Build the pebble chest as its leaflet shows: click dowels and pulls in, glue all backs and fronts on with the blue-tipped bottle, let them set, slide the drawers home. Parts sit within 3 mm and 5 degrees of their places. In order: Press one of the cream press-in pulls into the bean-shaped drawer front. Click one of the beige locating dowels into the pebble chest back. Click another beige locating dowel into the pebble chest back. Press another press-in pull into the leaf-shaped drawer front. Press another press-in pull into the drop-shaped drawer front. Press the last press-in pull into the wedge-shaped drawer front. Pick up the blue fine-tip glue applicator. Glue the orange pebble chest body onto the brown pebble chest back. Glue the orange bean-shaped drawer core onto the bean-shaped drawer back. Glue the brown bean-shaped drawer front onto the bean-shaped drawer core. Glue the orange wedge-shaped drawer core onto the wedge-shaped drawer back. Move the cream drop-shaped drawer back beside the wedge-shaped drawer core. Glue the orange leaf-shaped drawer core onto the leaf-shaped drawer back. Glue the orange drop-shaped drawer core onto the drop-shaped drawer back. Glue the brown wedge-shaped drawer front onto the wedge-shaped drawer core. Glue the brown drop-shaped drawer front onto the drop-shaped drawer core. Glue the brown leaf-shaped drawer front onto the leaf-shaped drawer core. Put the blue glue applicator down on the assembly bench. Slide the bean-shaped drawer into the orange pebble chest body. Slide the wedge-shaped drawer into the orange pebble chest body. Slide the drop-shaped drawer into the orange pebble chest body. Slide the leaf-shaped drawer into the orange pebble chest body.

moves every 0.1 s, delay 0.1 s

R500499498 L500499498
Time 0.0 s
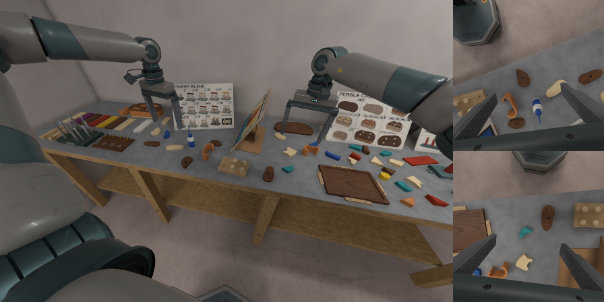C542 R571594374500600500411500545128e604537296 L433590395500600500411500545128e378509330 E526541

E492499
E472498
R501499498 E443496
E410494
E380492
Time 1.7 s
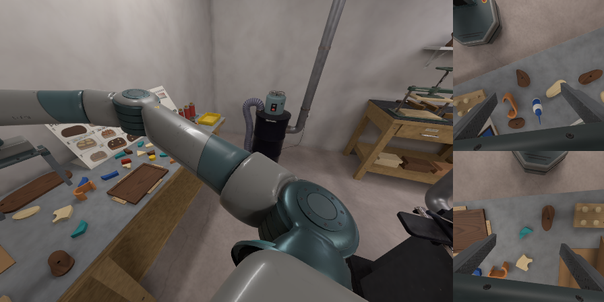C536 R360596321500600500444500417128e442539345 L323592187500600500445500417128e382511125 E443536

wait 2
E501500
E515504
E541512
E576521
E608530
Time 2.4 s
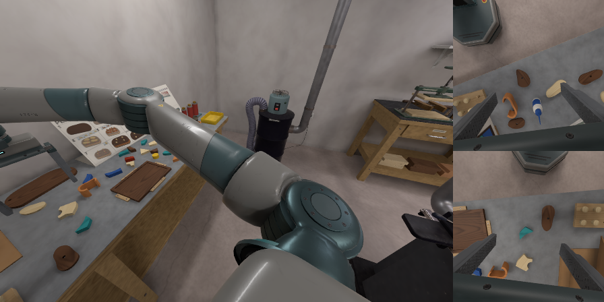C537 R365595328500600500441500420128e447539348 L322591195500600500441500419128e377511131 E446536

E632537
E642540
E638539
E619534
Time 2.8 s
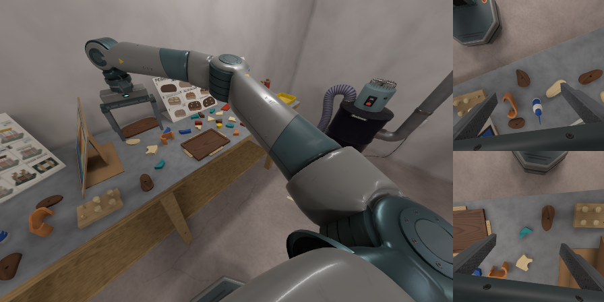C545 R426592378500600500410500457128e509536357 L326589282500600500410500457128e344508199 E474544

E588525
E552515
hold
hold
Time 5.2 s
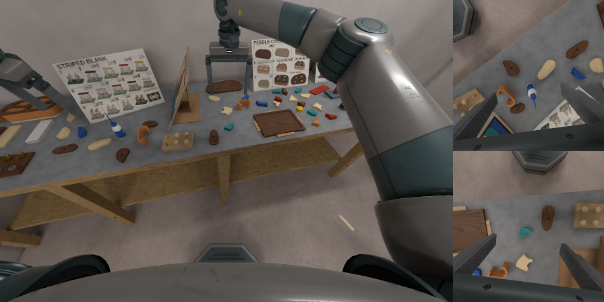C553 R499590395500600500400500501128e564534339 L359583356498597523404492526128e341508258 E500552

L492491508514517505500e492511480
L494490509515518506500e491513479
L496489510516519507500e491514479
L499488511517520508500e491516480
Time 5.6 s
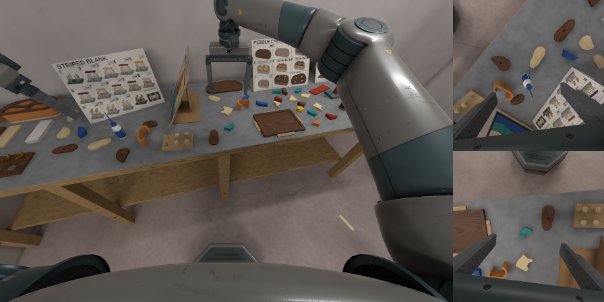C553 R499590395500600500400500501128e564534339 L356580359499593538411482542128e338511251 E500552

L501487512517521509500e491518482
L505486513518522510500e491520482
L508484513519523511500e491523483
L513483514520524512500e491525484
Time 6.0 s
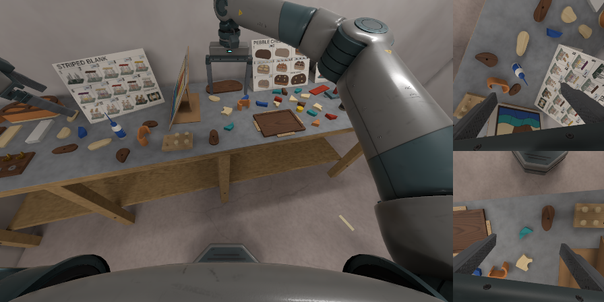C552 R499590395500600500400500501128e564534339 L356577363501584554425465556128e335517244 E500552

L517480515521525513500e491527486
L521479516522525514500e491529489
L525480518524526516500
L527486521526527518500e491538497
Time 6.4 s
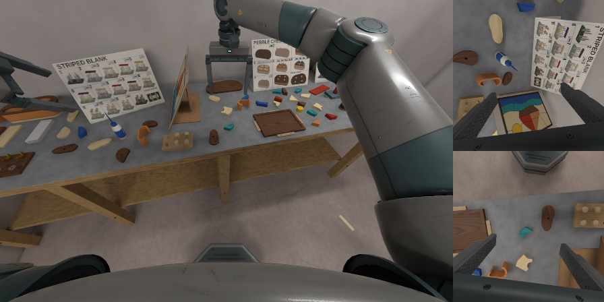C552 R499590395500600500400500501128e564534339 L362570370509568573451439563128e332527238 E500552

L529497525528527521500e491547504
L532509529529527523500e491555510
L539515530530526524500e493558518
L548509530532526523500e495556522
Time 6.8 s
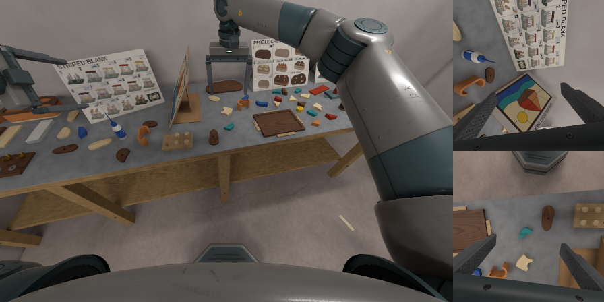C552 R499590395500600500400500501128e564534340 L369571377518549585482416552128e330537238 E500552

L558492526535526522500e498552525
L568471521539526521500e500548528
L577454512542527520500e503543531
L585444502543528519500e505537534
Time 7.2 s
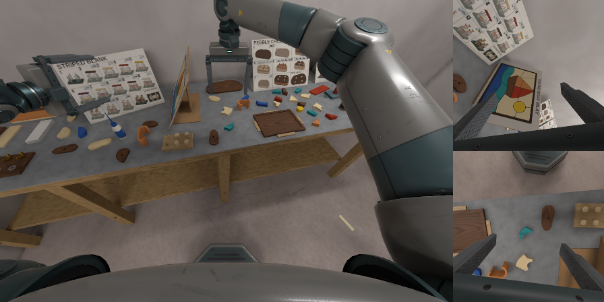C553 R499590395500600500400500501128e564534339 L387568386535520591514402516128e329553245 E500552

L592442490544529520500e507531537
L598446478544530520500e509526541
L602453466544532521500e511521544
L603464454543533522500e513516546
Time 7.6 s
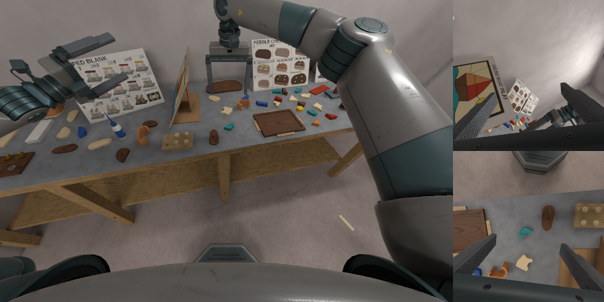C553 R499590395500600500400500501128e564533339 L420549382565486575532416456128e331565259 E500552

L601476444542534523500e515511548
L597489436542534524500e515506547
L591501432541534525500
L582514430540534526500
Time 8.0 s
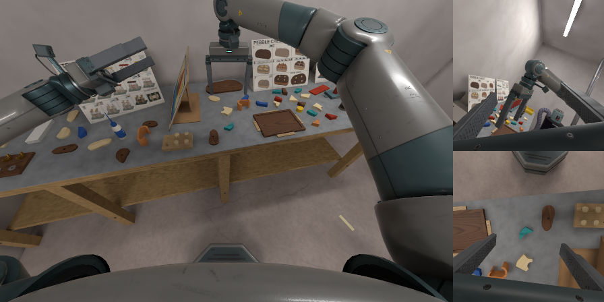C553 R499590395500600500400500501128e564533339 L447543366588479542527449418128e335568269 E500552

L572526430538534527500e519492547
L560537432537533529500e520488545
L548546437535532530500e520482543
L536553444534531530500e521481541
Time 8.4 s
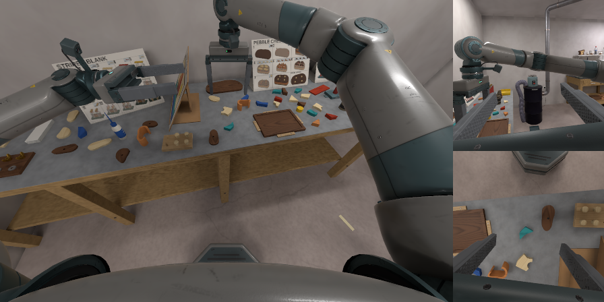C553 R499590394500600500400500501128e563534339 L469551344600497501501494400128e340567283 E500552

L524558453532530531500e523477541
L513559462531529531500e522475538
L502559472530527531500e522472535
L493557481528526531500e523470533
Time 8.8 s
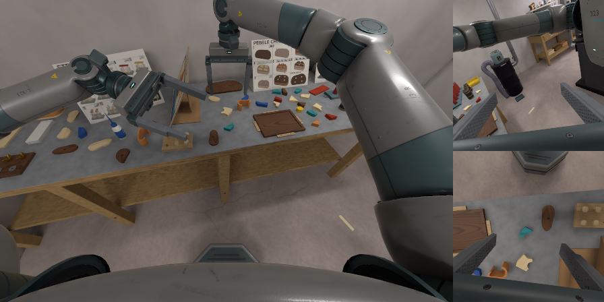C553 R499590394500600500400500501128e563533339 L477569329591533475466524409128e347560295 E500552

L485552490527524531500e523470530
L479548498525522531500e522470527
L474542505523519530500e522471524
L470535512522517529500e521471521
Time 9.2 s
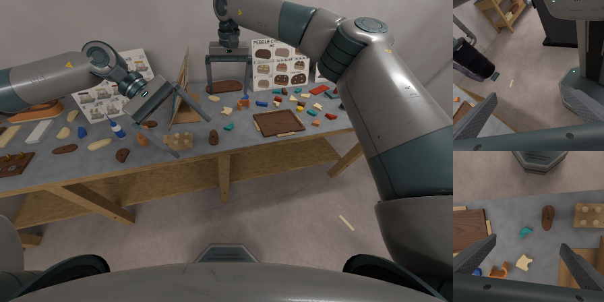C553 R499590394500600500400500501128e563533339 L472586326567568469435532431128e353551304 E500552

L468528516521516528500e519471518
L467522519519514526500e519473516
L468516520517513525500e517474514
L469510522516511523500e517475512
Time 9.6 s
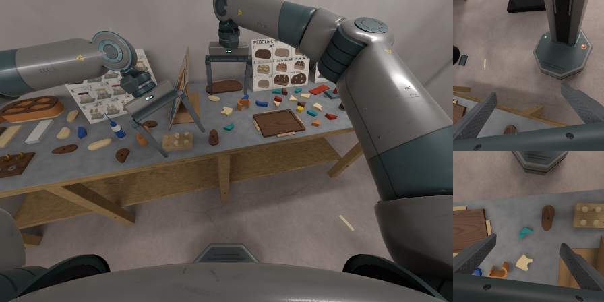C553 R499590394500600500400500501128e563533339 L462596331539589478417524450128e359542310 E500552

L471505522514509521500e515477510
L474502521513507519500e514480509
L477499518511506517500e513482508
L480498516510505515500
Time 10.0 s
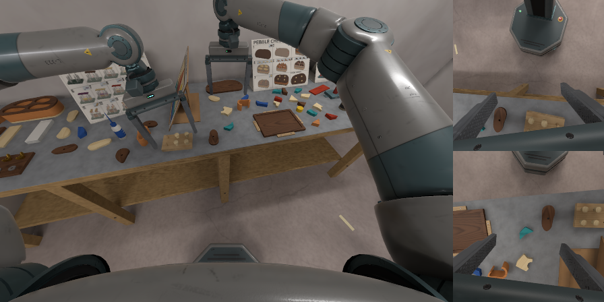C553 R499590394500600500400500501128e563534339 L452598339516598489408511462128e363535312 E500552

L483496513508504512500
L487496510506503510500
L491497507505502507500
L495497504
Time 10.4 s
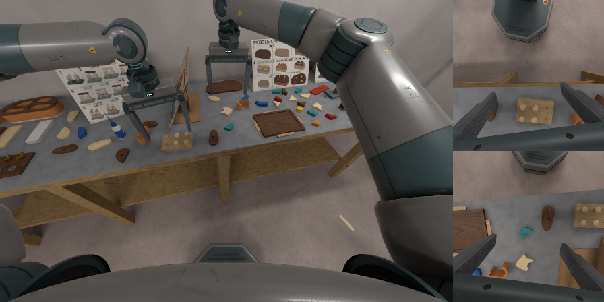C553 R499590394500600500400500501128e563534339 L447597343503600497406502467128e366530314 E500552

L498498502502501502500
hold
hold
hold
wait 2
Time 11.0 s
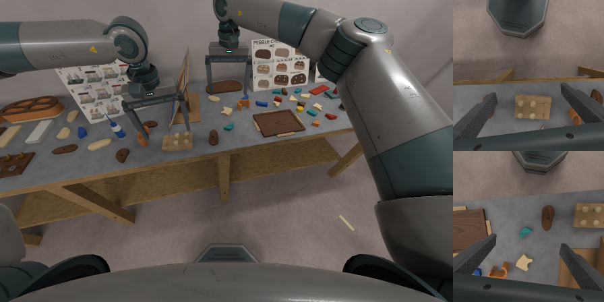C553 R499590394500600500400500501128e563534339 L446597344501600500405500468128e366529314 E500552

L502498498
hold
L502498498
L502498498
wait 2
R503489496500496500500
R505478492500491500500
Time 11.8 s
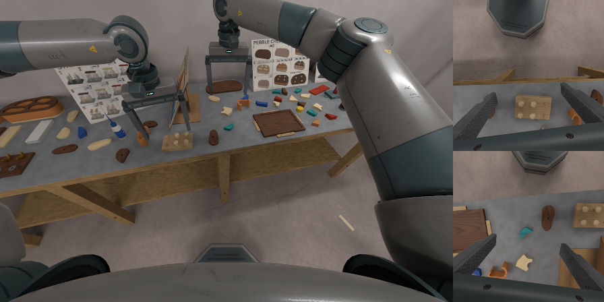C553 R499590394500600500400500501128e563534339 L446597344501600500405500468128e366529314 E500552

R508462487500485500500
R511451483500481500500
R511448482500479500500
R510452484500481500500
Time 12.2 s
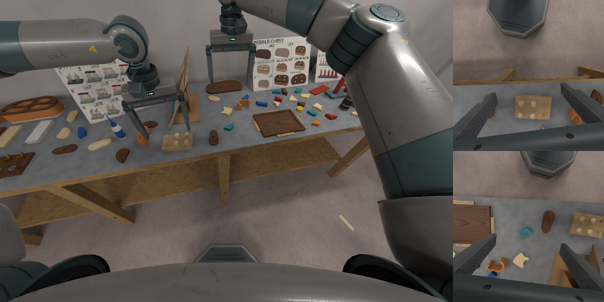C553 R501579391500600500401500485128e565529338 L446597344501600500405500468128e366529314 E500552

R508463488500485500500
R506473491500489500500e501483494
R504484494e500488496
R503492496
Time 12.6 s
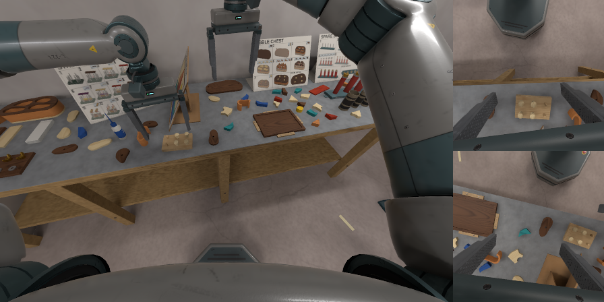C553 R503567388500600500405500469128e568522336 L446597344501600500405500468128e366529314 E500552

hold
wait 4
R502499498
R502498497
hold
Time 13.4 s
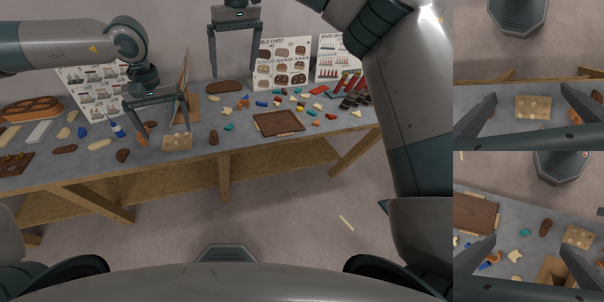C553 R503566387500600500405500468128e568520335 L446597344501600500405500468128e366529314 E500552

hold
hold
hold
B502502501
B507506504
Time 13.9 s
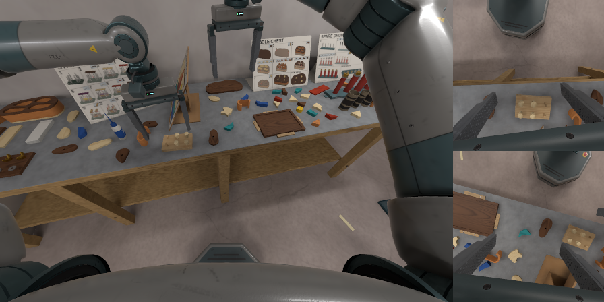C553 R504566387500600500405500468128e568519335 L446597344501600500405500468128e366529314 E500552

B515514508
B524522512
B532529516
B539534520
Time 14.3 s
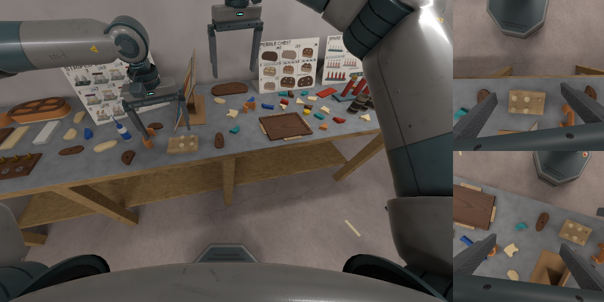C552 R503566387500600501405500468128e569520334 L446596345500600500405500468128e367529315 E500552

R498500500 B544540523
L500499498500500500500 B547544525
B549546526
B551547527
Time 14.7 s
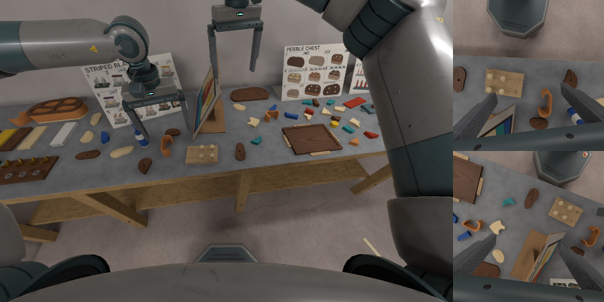C553 R504566387500600500405500468128e571520331 L446597344500600500405500468128e369529313 E500552

L500499498 B552548527
B551547526
B548544525
B543539523
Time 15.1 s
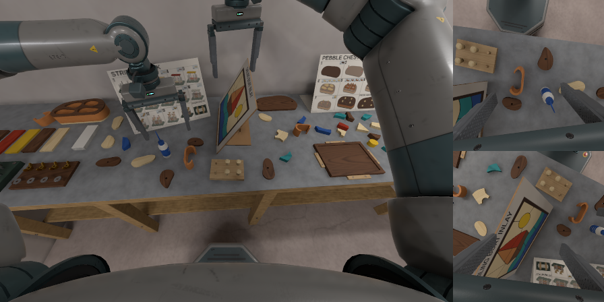C553 R504566387500600500405500468128e572519331 L446597344500600499405500468128e370529312 E500552

B537534520
B531529517
B524522513
B517514508
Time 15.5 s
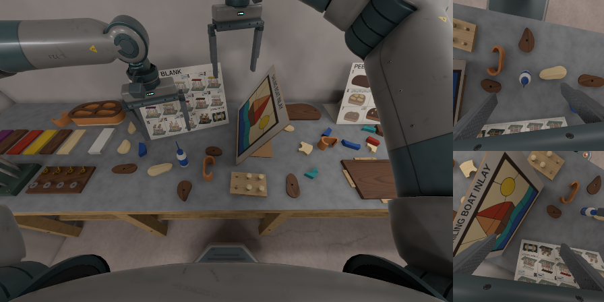C553 R504566386501600500405501468128e571519332 L447597343501600499405500468128e369529313 E500552

B508507504
B502507501
B499513500
B500517499
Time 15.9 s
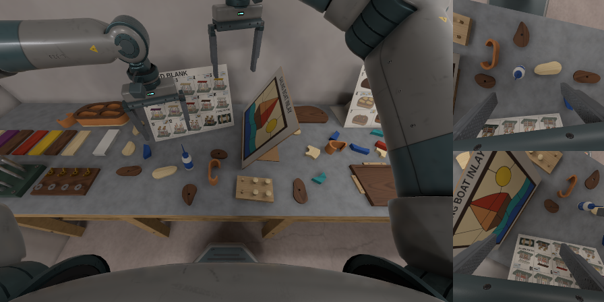C553 R504566386500600500405500468128e567519335 L446596343500600500405500468128e365529314 E500552

B500512500
B499508494
B497512482
R509499498500500501500 B496522464
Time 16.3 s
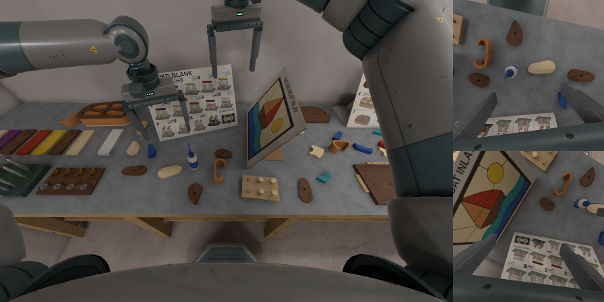C553 R504566387501600500405501468128e570520335 L447597344501600499405501468128e368529313 E500552

B494531450
R496498497 B493539439
B492545431
B492549426
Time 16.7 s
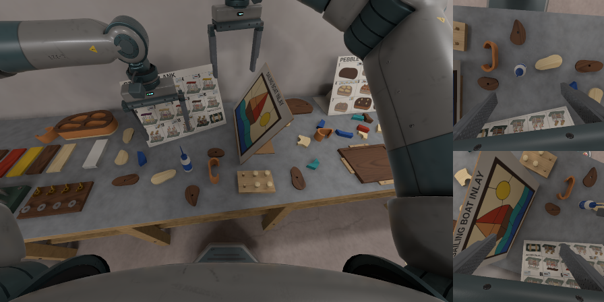C552 R504566387500600500405500468128e567520337 L446597344500600500405500468128e366529312 E500552

B492549426
B492545429
B493540437
B494533448
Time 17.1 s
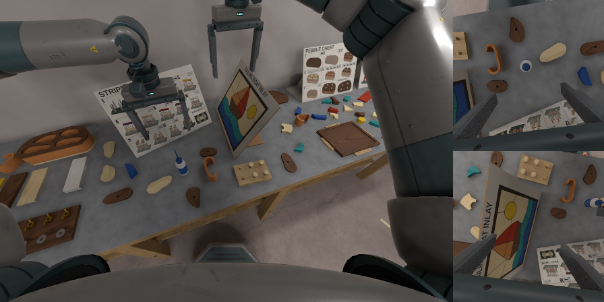C553 R504566387500600500405500468128e568520337 L446597344501600499405500468128e367529312 E500552

B496524462
B497514478
hold
hold
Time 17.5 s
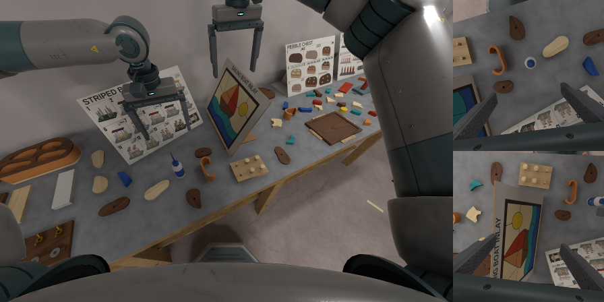C553 R504566387500600500405500468128e569520335 L447597344500600499405500468128e368529314 E500552

hold
R508499488500500500460
R513499475500500500460e525494494
R525499457500500500460e546488487
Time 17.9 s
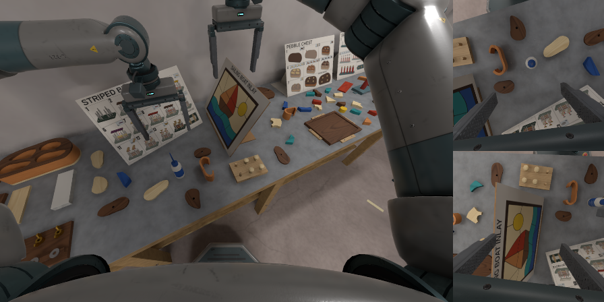C553 R504566385500600500405500468113e569520335 L446597344500600499405500468128e366529314 E500552

R535498442500499500460e559488482
R544500431500499500460e566492478
R546504425499499500477e567499477
R544518428e563508478
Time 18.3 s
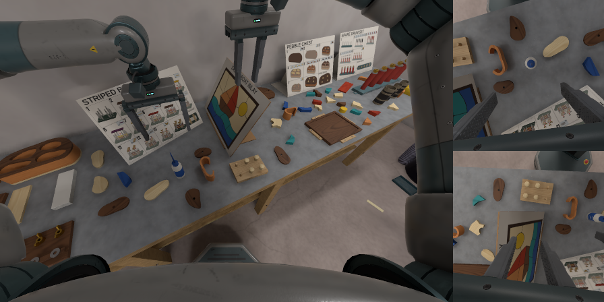C553 R514566368500600501406501467036e586516330 L446597344500600499405500468128e367529314 E500552

R540535434e557518481
R533554446e548530487
R526569457e539538492
R519578467e528544498
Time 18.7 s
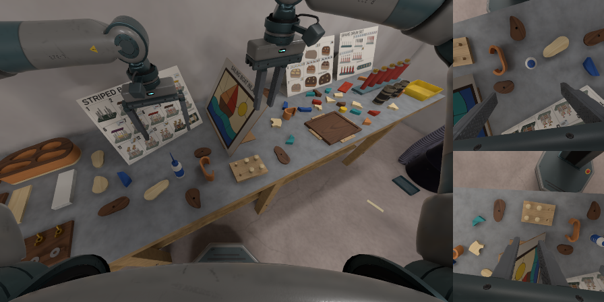C552 R527580347500600501406501467036e608522322 L446597344500600500405500468128e366529315 E500552

R515583473e522551501
R512583477e519556502
R512582479
R510573482500499501500
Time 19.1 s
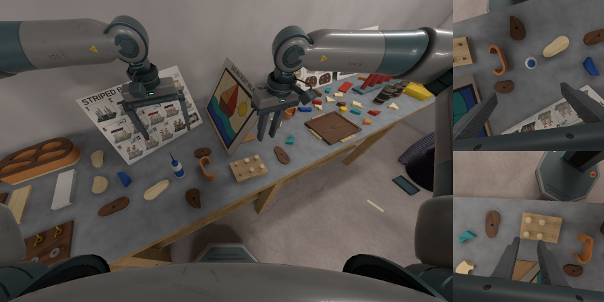C553 R531604341500600500406500467036e613534322 L446597344500600499405500468128e366529314 E500552

R509562484
R506546488
R504532491500500500500
R502518495
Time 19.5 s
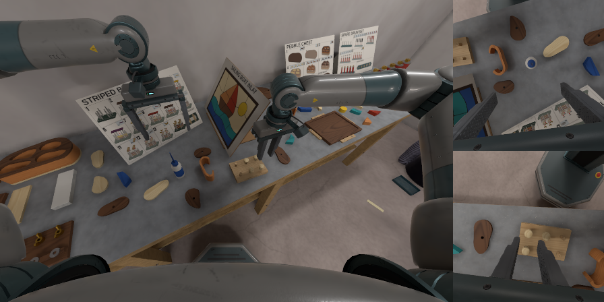C553 R533623336500600500406500466036e616548322 L446597344500600500405500468128e366529314 E500552

hold
hold
hold
hold
hold
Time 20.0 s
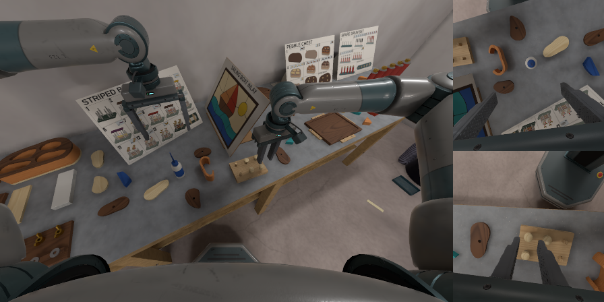C553 R534626335500600500406500466036e617551322 L446597344500600499405500468128e366529314 E500552

hold
hold
R499499499
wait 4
R501510500
R501521500
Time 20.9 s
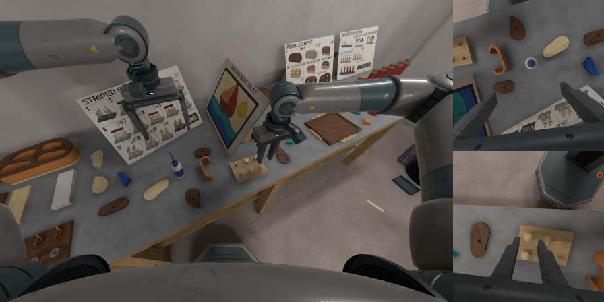C553 R533626335500600500406500466036e617551322 L446597344500600499405500468128e366529315 E500552

R501532500e498519501
R500534501e499518501
R500531500
R500524499
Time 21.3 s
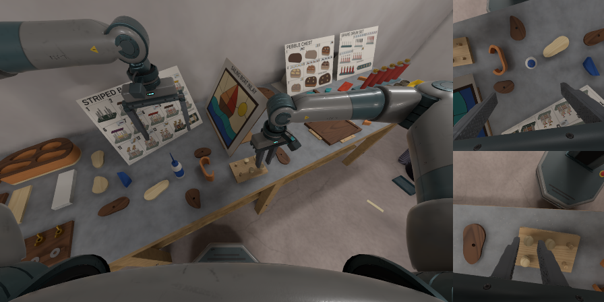C553 R533637336500600500406500466036e616558322 L446597344500600499405500468128e366529314 E500552

R500515499
hold
hold
hold
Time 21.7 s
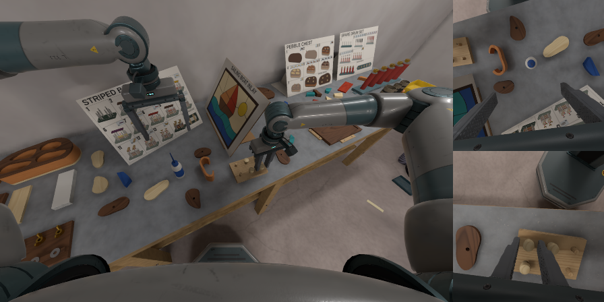C553 R534641336500600500406500466036e616560322 L446597344500600499405500468128e366529315 E500552

R500499499500500500464
hold
hold
hold
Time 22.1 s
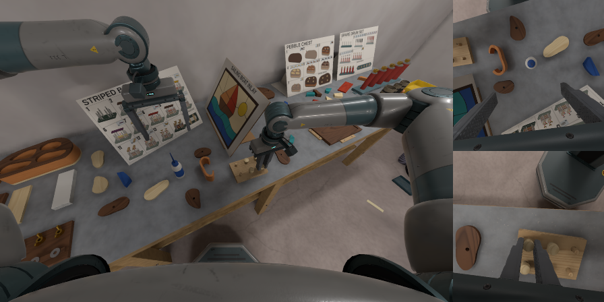C553 R533641336500600500406500466020e616560322 L446597344500600499405500468128e366529315 E500552

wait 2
R500487499
R503475498500502500500
R515465495500512500500
R530463491500524500500
R544473487500537500500
